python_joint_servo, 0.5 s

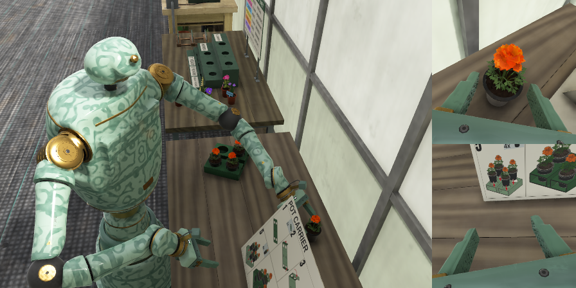R joints 48 54 -70 118 49 -43 -143, 476 -129 905, 53 54 -65, 71 -70 0, 74. L joints 64 24 -80 55 31 -22 -126, 721 166 863, 80 -25 -54, -31 -95 -1, 68. Torso joints 353. Base. Camera 804 -736 1919, -35 69 -63, 89 46 1
right.servo_j([0.838, 0.942, -1.229, 2.053, 0.851, -0.755, -2.502])
right.gripper.move(0.074)
left.servo_j([1.123, 0.417, -1.398, 0.968, 0.545, -0.390, -2.202])
left.gripper.move(0.068)
torso.move(0.353)
base.move(0.000, 0.000, 0.000)

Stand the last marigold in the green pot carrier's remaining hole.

right.servo_j([0.838, 0.943, -1.230, 2.052, 0.852, -0.753, -2.504])
left.servo_j([1.146, 0.351, -1.447, 0.837, 0.583, -0.315, -2.245])
